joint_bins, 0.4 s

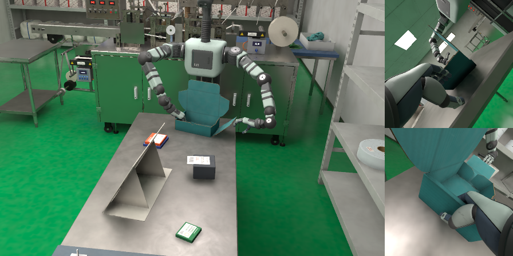R joints 93 25 40 94 11 -27 -97, 375 -65 820, -33 -2 -94, 2 100 -2, 3, tips 17 33 102, 18 49 104, 4 48 103, -10 48 100. L joints 68 52 61 45 -4 -95 -131, 430 330 864, -10 -59 -80, 12 79 -60, 55, tips 13 -6 104, 18 -73 106, 3 -73 105, -11 -73 102. Torso joints 786. Base. Camera 2410 544 1814, -87 -23 -44, -27 96 3

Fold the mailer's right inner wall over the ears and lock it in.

128 128 128 128 128 128 128 2 128 128 128 128 128 128 128 128 128 128 128 128 130 130 128 137 128 133 129 174 128 128 128 128 128 128 128 128 128 128 128 128 128 128 128 128
